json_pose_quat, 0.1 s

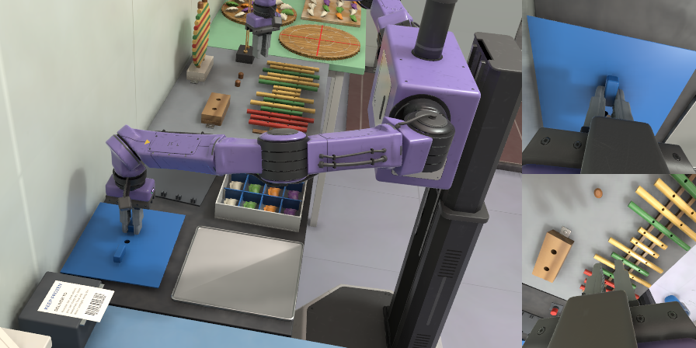R 440 -440 162, 0 0 -100, -77 -64 0, 18. L 654 264 25, 0 0 -100, -100 4 0, 15. Base. Camera 353 1285 926, 2 -82 -57, -99 -9 9
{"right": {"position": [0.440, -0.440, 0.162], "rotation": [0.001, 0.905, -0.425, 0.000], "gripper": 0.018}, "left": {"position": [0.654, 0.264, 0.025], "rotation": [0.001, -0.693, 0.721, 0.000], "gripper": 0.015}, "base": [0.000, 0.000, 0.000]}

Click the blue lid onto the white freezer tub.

{"right": {"position": [0.440, -0.441, 0.162]}, "left": {"position": [0.654, 0.264, 0.056], "rotation": [0.001, -0.693, 0.720, -0.001], "gripper": 0.000}}
